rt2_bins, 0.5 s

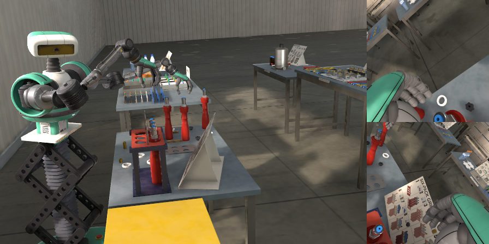R 507 -14 492, 4 3 -100, 67 74 5, 38, tips 15 20 125, 21 73 126, 4 73 126, -12 74 122, -28 76 109. L 562 595 323, 0 0 -100, -95 -30 0, 48, tips 15 -16 124, 21 -78 125, 4 -78 126, -13 -79 122, -28 -80 110. Base. Camera 977 -1678 799, -18 94 -28, 98 17 -5

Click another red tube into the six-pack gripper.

0 128 128 128 128 128 128 154 128 128 128 128 128 128 128 128 128 128 128 128 128 128 128 125 129 82 128 128 128 128 128 128 128 128 128 128 128 128 128 128 128 128 128 128 128 128 128 128
